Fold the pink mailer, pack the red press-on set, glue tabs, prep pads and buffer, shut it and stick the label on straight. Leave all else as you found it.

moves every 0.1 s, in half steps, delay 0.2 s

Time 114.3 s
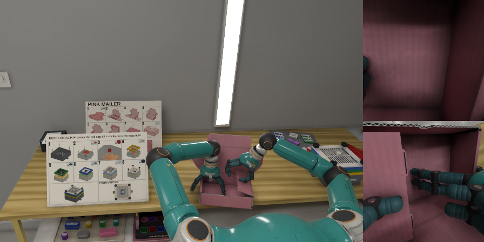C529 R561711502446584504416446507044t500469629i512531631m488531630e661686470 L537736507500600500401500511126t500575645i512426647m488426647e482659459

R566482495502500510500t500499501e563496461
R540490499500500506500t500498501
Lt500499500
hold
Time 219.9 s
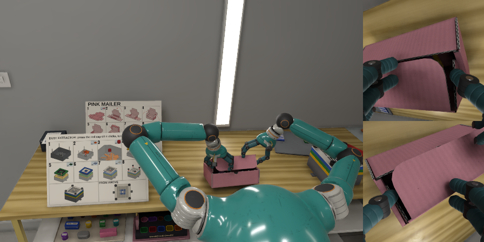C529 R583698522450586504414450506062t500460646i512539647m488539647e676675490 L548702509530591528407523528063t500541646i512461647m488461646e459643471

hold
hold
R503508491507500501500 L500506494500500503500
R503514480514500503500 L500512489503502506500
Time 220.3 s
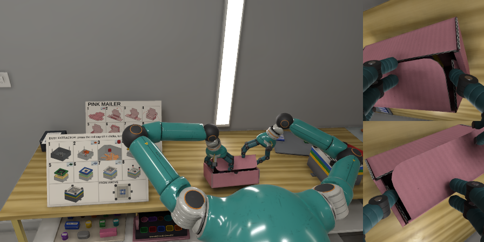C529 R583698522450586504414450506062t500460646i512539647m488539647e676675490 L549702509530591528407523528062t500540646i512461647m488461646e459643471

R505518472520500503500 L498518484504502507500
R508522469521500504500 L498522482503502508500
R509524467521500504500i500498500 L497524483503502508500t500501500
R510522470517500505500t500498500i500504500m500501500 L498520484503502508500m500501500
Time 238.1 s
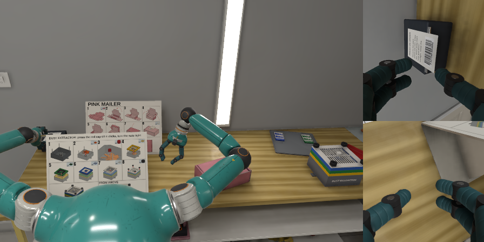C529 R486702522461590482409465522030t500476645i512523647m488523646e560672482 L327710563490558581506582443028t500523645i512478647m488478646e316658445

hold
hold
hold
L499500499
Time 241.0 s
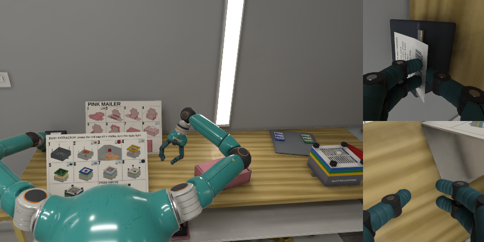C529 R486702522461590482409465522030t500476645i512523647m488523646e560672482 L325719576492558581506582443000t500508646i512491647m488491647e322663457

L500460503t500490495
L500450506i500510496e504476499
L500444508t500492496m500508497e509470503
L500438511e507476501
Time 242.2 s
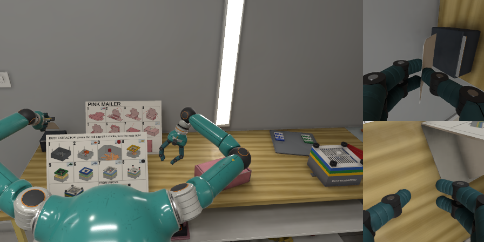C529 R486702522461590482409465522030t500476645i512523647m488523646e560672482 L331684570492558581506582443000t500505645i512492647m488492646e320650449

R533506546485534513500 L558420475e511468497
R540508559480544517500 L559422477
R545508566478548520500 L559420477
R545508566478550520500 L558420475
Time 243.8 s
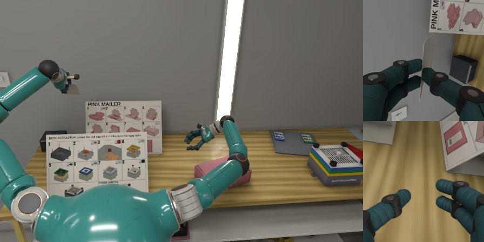C529 R511706562421560508489473596030t500476645i512523647m488523646e560680483 L372626552490558581506582443000t500505645i512493647m488492646e335628453

hold
R501500499
L499498499
hold
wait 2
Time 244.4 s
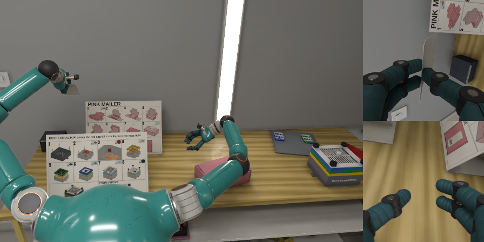C529 R511706562421560508489473596030t500476645i512523647m488523646e560680482 L372626552490558581506582443000t500505645i512493647m488492646e335628453

hold
B499498501
B497494503
B496491504
B495488505
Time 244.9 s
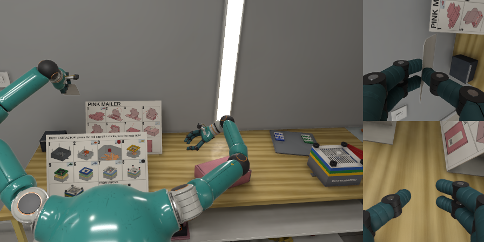C529 R511706562421560507488473596030t500476645i512523647m488523646e561680483 L372626551490558581506582443000t500505645i512493647m488492646e336628452

R500500500 B493485506
B492482508
B491479509
B490476510
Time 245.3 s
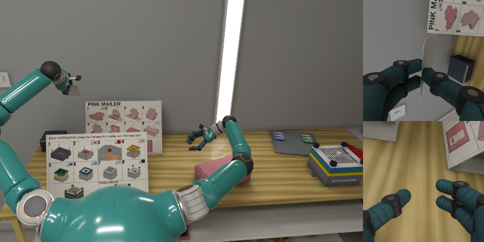C529 R515706561421560506486473595030t500476645i512523647m488523646e566680483 L376626548489558581507582443000t500505645i512493647m488492646e341628448

L501500501 B489474511
B488472512
B487470513
B486468514
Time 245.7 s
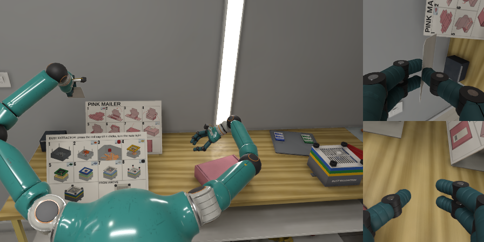C529 R520706560420560504484473595030t500476645i512523647m488523646e572680483 L382626543486558581509582443000t500505645i512493647m488492646e348628443

B485467514
B484465515
Lt500493497m500510495 B484464515
B484462516
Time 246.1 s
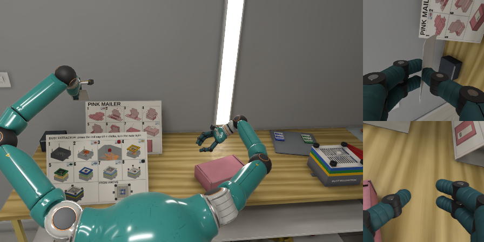C529 R529706558420560500479473594030t500476645i512523647m488523646e586680484 L392626534483558580511582444000t500505645i512493647m488492646e365628432

B484461516
B483461517
B483461517
B483461517
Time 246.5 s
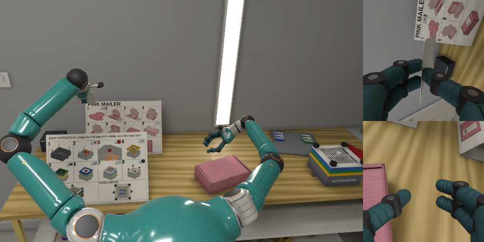C529 R539706557420560496475473593030t500476645i512523647m488523646e599680485 L402626526479558579514582444000t500505645i512493647m488492646e380628423

B483460517
B483461517
B484462516
B484463516
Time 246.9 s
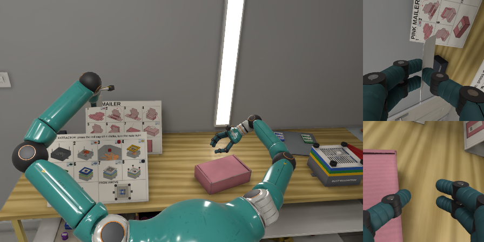C529 R547706556421560492470473592030t500476645i512523647m488523646e608680487 L412626519475558578517582445000t500505645i512493647m488492646e393628416

B484463516
B485465515
B486467514
B486468513
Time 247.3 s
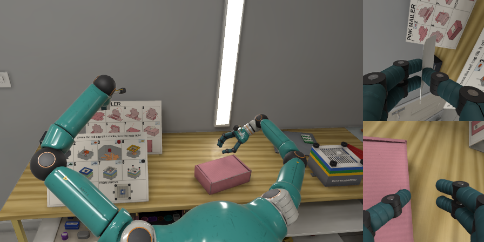C529 R557706555421560488465473590030t500476645i512523647m488523646e624680491 L425626511471558576520582446000t500505645i512493647m488492646e413628407

B487470513
B488472512
B489475511
B490477510
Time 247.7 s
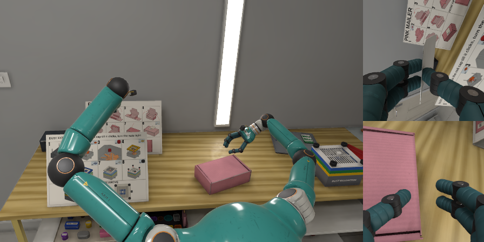C529 R564706555422560485462473589030t500476645i512523647m488523646e631680493 L433626507468558575522582447000t500505645i512493647m488492646e423628403

B491480509
B492483507
B493485506
B495488505
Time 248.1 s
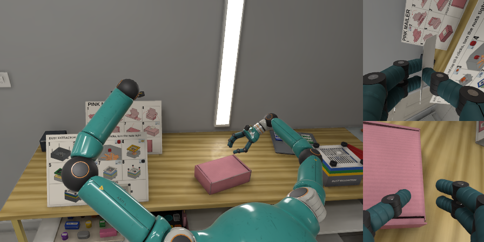C529 R569706556422560483460473587030t500476645i512523647m488523646e640680496 L440626503466558574523582447000t500505645i512493647m488492646e435628398

B496491504
B498495502
hold
hold
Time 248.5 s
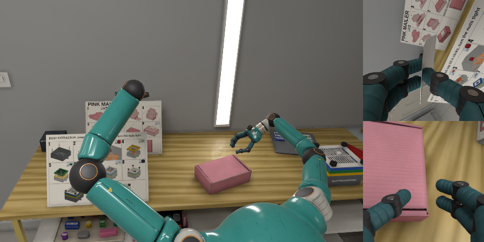C529 R572706556422560482459473587030t500476645i512523647m488523646e643680497 L443626502465558574524582448000t500505645i512493647m488492646e440628396

L528510508
L564518515
L589526523
L598530526e530484541
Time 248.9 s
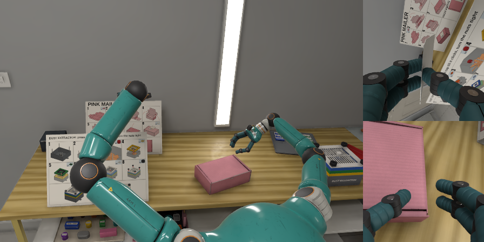C529 R571706556422560482459473587030t500476645i512523647m488523646e643680497 L447627503465558574524582448000t500505645i512493647m488492646e440628397

L602530527e537482545
L604530526e542484549
L601532526e545490555
L601532526500500500500e545502563
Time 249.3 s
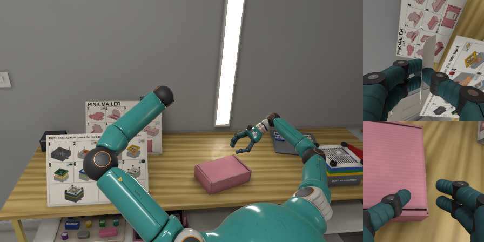C529 R572706556422560482459473587030t500476645i512523647m488523646e643680497 L471634509465557574524582448000t500505645i512493647m488492646e448624409

L601536526e548508566
L598542526e553504560
L592546523e554504553
L584550520e553508549
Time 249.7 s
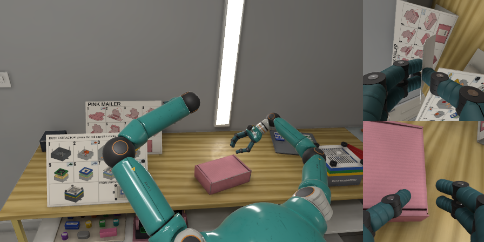C529 R572706556422560482459473587030t500476645i512523647m488523646e643680497 L491641514465557574524582448000t500505645i512493647m488492646e456624419

L581558520e553512546
L578560520500498500500e554514545
L575560520e556518543
L575560520e557522542
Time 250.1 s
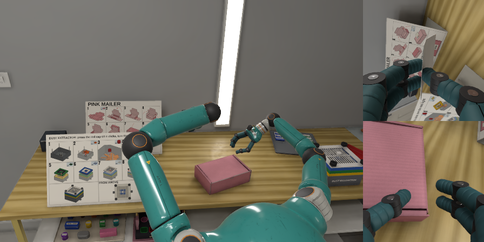C529 R572706556422560482459473587030t500476645i512523647m488523646e643680497 L511655519464558573524582448000t500505645i512493647m488492646e471627432

L577564519e561524540
L577562519e561528537
L577562519e564530535
L577562519e570532532
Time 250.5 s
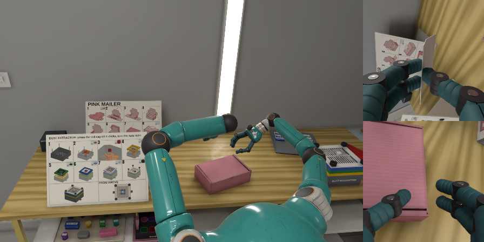C529 R572706556422560482459473587030t500476645i512523647m488523646e643680497 L528668523463558573524582448000t500505645i512493647m488492646e484632441

L577562519e571534527
L577562519e574540525
L575560520e574542519
L574562519e575546515
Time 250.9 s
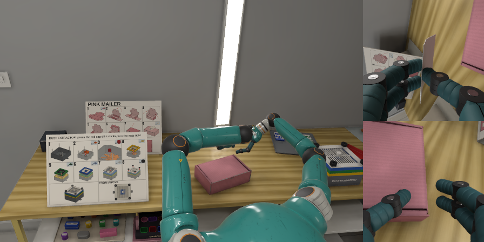C529 R572706556422560482459473587030t500476645i512523647m488523646e643680497 L545682527463558573525582448000t500505645i512493647m488492646e501640448

L568556516t500494497i500510495e572542509
L557546513501500499500
L534526508
hold
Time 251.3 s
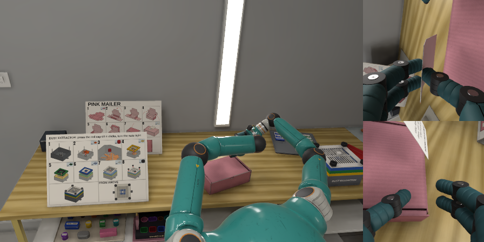C529 R572706556422560482459473587030t500476645i512523647m488523646e643680497 L559694530463558573525582448000t500506645i512493647m488493646e516649450

hold
hold
hold
hold
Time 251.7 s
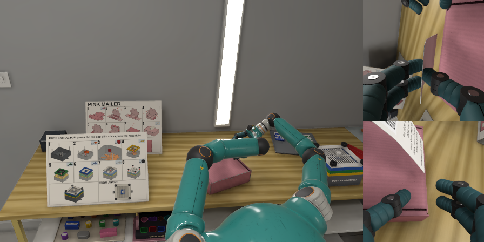C529 R572706556422560482459473587030t500476645i512523647m488523646e643680497 L561695531464558573525582448000t500506645i512493646m488493646e518650450

hold
hold
L501498501
hold
hold
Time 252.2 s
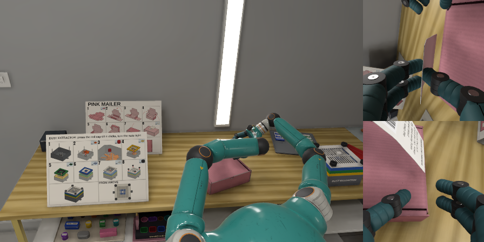C529 R572706556422560482459473587030t500476645i512523647m488523646e643680497 L561695531464558573525582448000t500506645i512493646m488493646e518650450

hold
R486502495 L503518497
R470506490 L506534494
R457510486 L508540491
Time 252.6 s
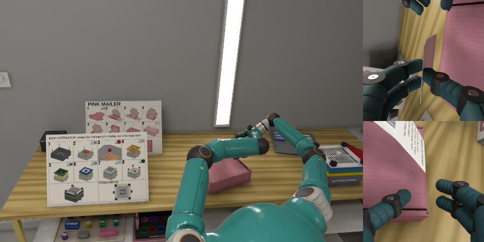C529 R571706556422560482459473587030t500476645i512523647m488523646e643681497 L561695531464558573525582448000t500506645i512493646m488493646e518651450

R452510484 L508538489
R450510482500498500500 L511536483
R450510482 L511536480
R455510484 L508536480e504510501
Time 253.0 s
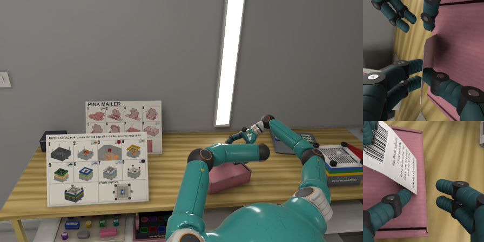C529 R563708553422560482459473587030t500476645i512523647m488523646e642682497 L562702529464558573525582448000t500506645i512493646m488493646e519654451

R460512486 L508534483e506508500
R474516492 L507530487
R490522496 L504526490
R497524497 L503514494
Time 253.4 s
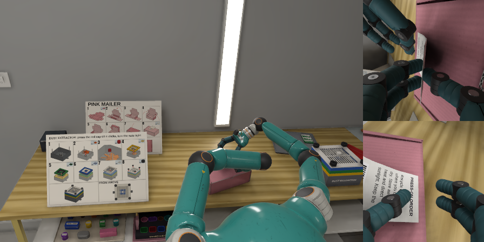C529 R553710549423560481458473586030t500476645i512523647m488523646e639685498 L565711525464557574525582448000t500506645i512493646m488493646e520658451

R500522497 L501504499
R501520499
R501522499
R501528499
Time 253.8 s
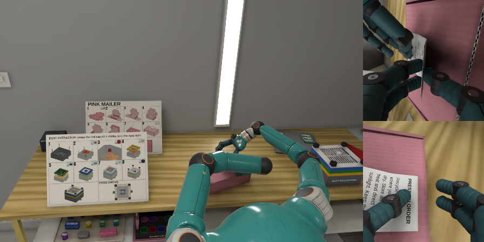C529 R552715548423560481458473587030t500476645i512523647m488523646e639687498 L565713524464558573525582448000t500506645i512493646m488493646e520659451

R503534500
R501534501t500497502
R501534504t500495503
Rt500494503
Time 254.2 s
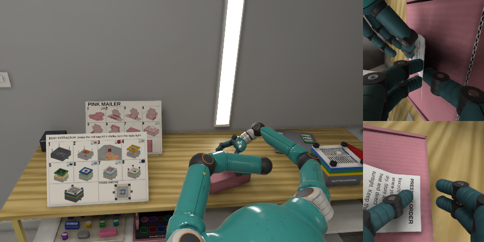C529 R552716547422559480458473587026t500480643i512523647m488523646e640688497 L565713523464557574525582448000t500506645i512493646m488493646e520659451

Rt500492504
Rt500492504 Lt500495498i500506497m500507496
Rt500491504 L500498503t500498499i500502499m500502499
Rt500490504 L500496503t500501500i500499500m500499500
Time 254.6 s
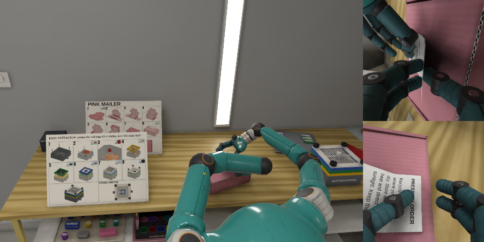C529 R552716547422559480458473587026t500480644i512523647m488523646e640688497 L565713523464557574525582448000t500506645i512493646m488493646e520659451

L500494503t500502500i500498500m500498500
Rt500489503 L501494501t500503500i500497500m500496500
Rt500489503 L501496499t500504500i500495500m500495500
Rt500488503 L503498497t500513499i500489500m500488501
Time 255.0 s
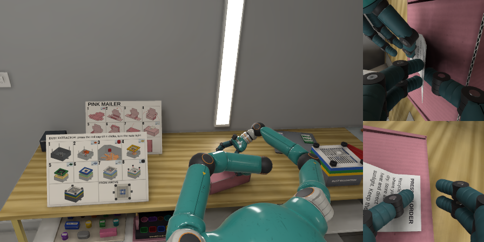C529 R552715548422559480458473587026t500479645i512523647m488523646e640688497 L565712524464557574525582448000t500509646i512492647m488492646e520658451

L503500497t500513498m500491501
Rt500487503 L504500496t500511498
L506498491t500505498
Rt500487504 L507498490
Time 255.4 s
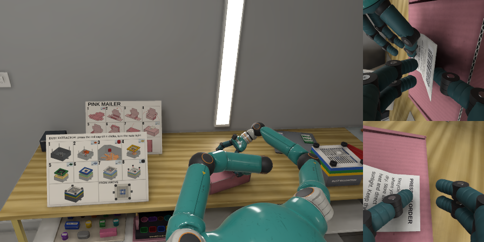C529 R552715548421559480458473587028t500478645i512523647m488523646e640688497 L565712523464557574525582449021t500521646i512483647m488482646e520658451

L510498490t500499498
L511498489t500498498
L511500489t500496499
L511498489t500496499
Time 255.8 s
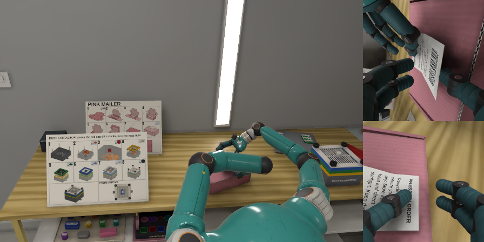C529 R552715548421559480458473587029t500477645i512523647m488523646e639688497 L565712523463557574525582449029t500527645i512480647m488481647e520658451

Rt500487503 L513498487t500495499
hold
L511498489t500496499
Rt500487503 L503500497t500499501
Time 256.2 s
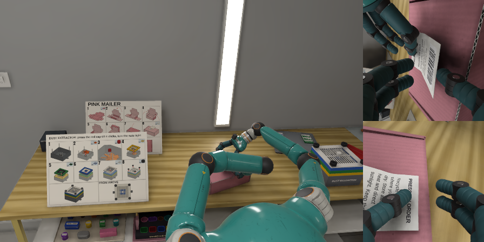C529 R552715548421559480458474587029t500477645i512523647m488523646e639688497 L566712521464557574525582449025t500523645i512480647m488480647e520658451

Rt500487503 L500502500
L501502499
hold
hold
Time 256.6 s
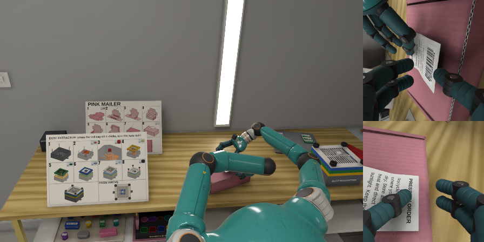C529 R552715548421559480458473587029t500477645i512523647m488523646e639688497 L567711519464557574525582448024t500521645i512480647m488480647e520657451

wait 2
Rt500488502
L499504507
L499506507
Rt500488503
hold
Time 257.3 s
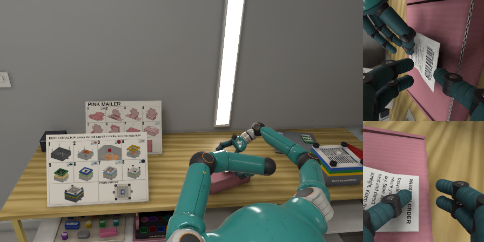C529 R552715548421559480458473587029t500477644i512523647m488523646e639688497 L567711520464557574525582448024t500521646i512480647m488480647e520657451

hold
R501534501 L500504494493510499500
Rt500488504 L501506482484520496500
R501532501 L498508476482526496500e446480504
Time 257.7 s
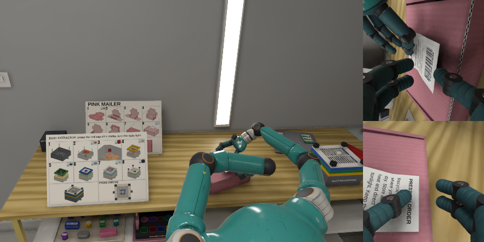C529 R552715548421559480458473587029t500477644i512523647m488523646e639688497 L567712519466559573524581446024t500521646i512480647m488480647e519657451

L500508475482528496500e448482502
R501530501e504500499 L500508475479528496500e449488501
R501528501t500489503 L500510475479526496500
L500508475480526495500
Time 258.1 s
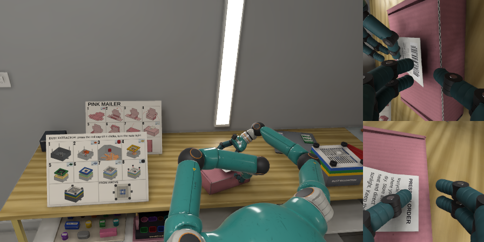C529 R552715548422559480458473587029t500477645i512523647m488523646e639688497 L568713513481568571515573433024t500521646i512480647m488480647e510654452

R501526501t500489503 L501510476480526495500
R501524501 L500520477482526496500
L500534480483522497500
R500522500t500490503 L500550489490512499500
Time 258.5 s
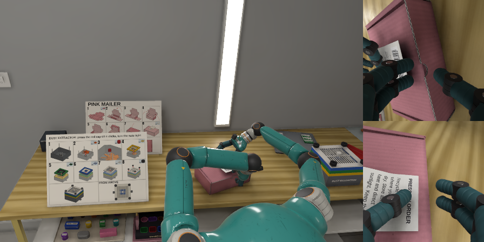C529 R552715548422559481458473587029t500476645i512523647m488523646e640687497 L568716506498579561501561421024t500521646i512480647m488480647e498654452

R500520500 L500562500e499526504
L499552507e504524504
R503520497t500491502 L496530513500500500500e500520503
R510518481 Le499510501
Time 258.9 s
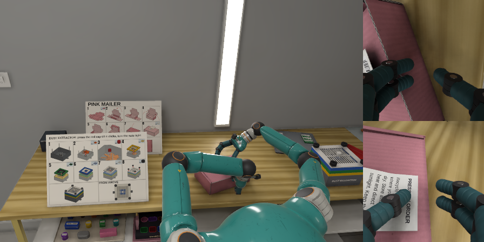C529 R552715548422559481458473587030t500476646i512523647m488523646e640686497 L568727505502582557497557418024t500521646i512480647m488480647e496660453

R519518463 L499504504
R525518452 L500502500
R525516449
R523514450
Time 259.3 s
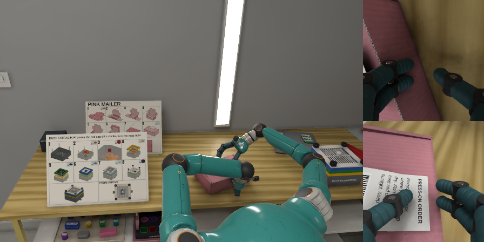C529 R554715544422560481458473587027t500478645i512523647m488523646e644686496 L568728506502582557497557418024t500521646i512480647m488481647e496661453

R523514450t500487502
R523512450
R523510453t500488502
R519492471e525476483
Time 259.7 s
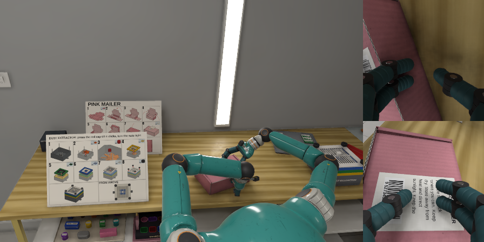C529 R559716534422560482459473587029t500477645i512523647m488523646e655684490 L568728506502582557497557418024t500521646i512480647m488481647e496661453

R518472490t500486501i500505500m500505500e515470490 L501498499t500504500i500496500m500496500
R531460505t500484499i500513500m500513500 L507492479t500512500i500487500m500487500
R551462511t500489499i500517500m500517500 L507482459t500520500i500480500m500479500
R568462513t500495499 L487464448t500517500i500483500e476466493
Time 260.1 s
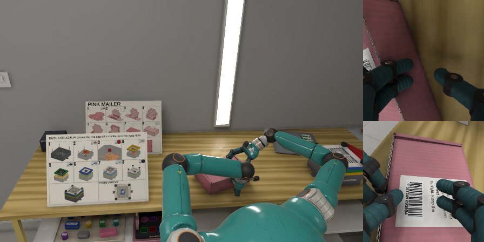C529 R565711529423560481458473587048t500462646i512527647m488527647e662678485 L568728504502582557497557418032t500525646i512476647m488477647e496661453

R578466515t500500499m500508500 L461452445i500489500
R581466517 L447444446
R578470517t500501500 L444446446497500500500e437456475
R569470515 L451450453e447456474
